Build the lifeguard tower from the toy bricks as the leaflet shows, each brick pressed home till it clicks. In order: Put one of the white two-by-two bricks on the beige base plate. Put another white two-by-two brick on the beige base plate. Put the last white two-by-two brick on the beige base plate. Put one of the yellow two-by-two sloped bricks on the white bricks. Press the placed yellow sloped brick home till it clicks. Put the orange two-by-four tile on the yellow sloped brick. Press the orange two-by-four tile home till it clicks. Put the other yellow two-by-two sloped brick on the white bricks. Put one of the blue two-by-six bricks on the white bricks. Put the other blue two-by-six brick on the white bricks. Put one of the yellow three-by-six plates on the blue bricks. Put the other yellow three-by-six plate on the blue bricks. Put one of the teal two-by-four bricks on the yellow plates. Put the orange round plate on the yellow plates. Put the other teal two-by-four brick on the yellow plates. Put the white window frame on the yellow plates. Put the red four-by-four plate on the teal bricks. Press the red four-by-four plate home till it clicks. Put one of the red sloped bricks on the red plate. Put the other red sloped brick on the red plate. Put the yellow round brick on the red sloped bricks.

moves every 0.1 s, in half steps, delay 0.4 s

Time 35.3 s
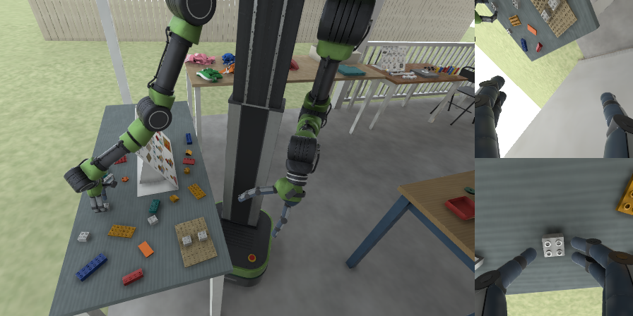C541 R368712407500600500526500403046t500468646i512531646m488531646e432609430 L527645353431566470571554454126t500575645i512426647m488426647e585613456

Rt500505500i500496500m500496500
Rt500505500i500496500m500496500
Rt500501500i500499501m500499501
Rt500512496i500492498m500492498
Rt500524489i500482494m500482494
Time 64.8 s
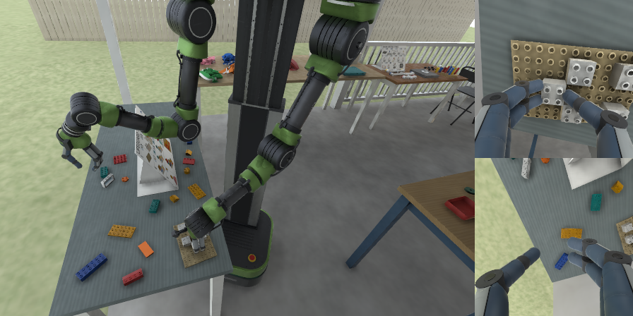C541 R377646398500600500600500503037t500472645i512527646m488527646e456630445 L475713366502600496458504591025t500520644i512478647m488478646e542622402

L502522502t500470485i500526490m500526490
hold
L502516502
L502508502
L502504502
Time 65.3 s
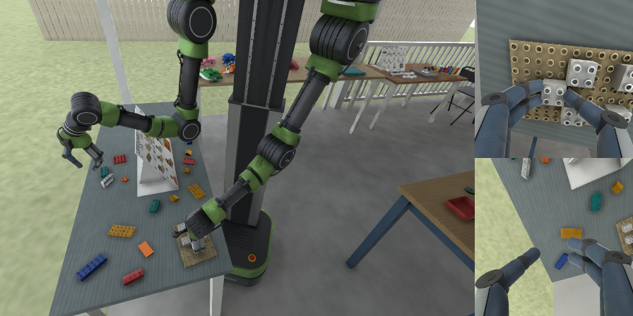C541 R378646398500600500600500503037t500472645i512527646m488527646e456630445 L475715366501600496458504591024t500520644i512479646m488479646e541621401

L502502502
hold
hold
hold
hold
R523510495t500508500i500492500m500492500 L502502502t500484494i500514496m500514496
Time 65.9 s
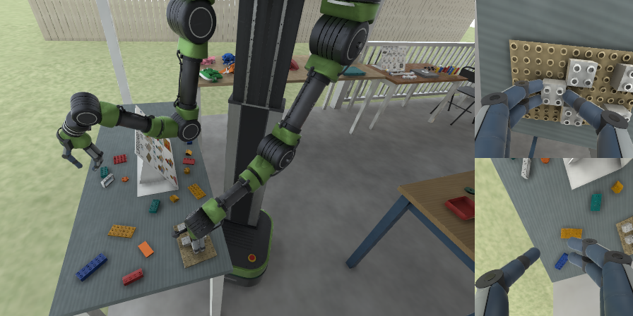C541 R377646398500600500600500503037t500472645i512527646m488527646e456630445 L475714366501600496458505591025t500520644i512478646m488478646e542622402

R548524485502500502500t500512500i500489500m500489500 L502498502t500499500i500501500m500501500
R576560475507500505500t500508500i500492500m500492500 L502494502t500501500i500499500m500499500
R597592466512500508500t500508497i500494498m500494498 L502484500t500502500i500498500m500498500
R612614461519500512500t500503500i500498500m500498500 L505454493t500502500i500498500m500498500
R623620464526500517500t500508498i500495499m500495499 L511424477
R626616494529500518500t500517492i500487495m500487495 L529418438t500502500i500498500m500498500
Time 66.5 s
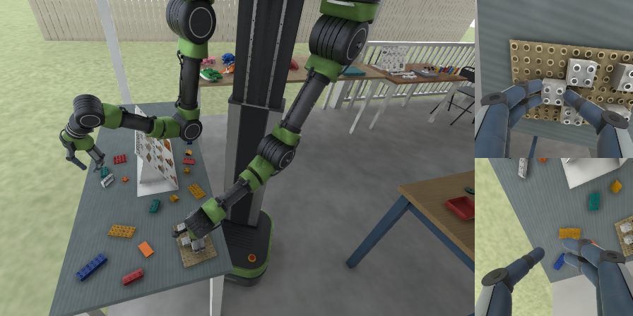C541 R381648397500600501600500503021t500481646i512519646m488519646e457630446 L475714366502600496458505591027t500522644i512477647m488477647e542622402

R626612533529500518500t500501500i500499500m500499500 L549430397t500503501
R618608570521498514500t500493503i500503502m500503502 L557450379t500503501
R609606592517498511500 L554466385
R601606604512500508500 L537480420t500502501
R596606610509500504500t500498501
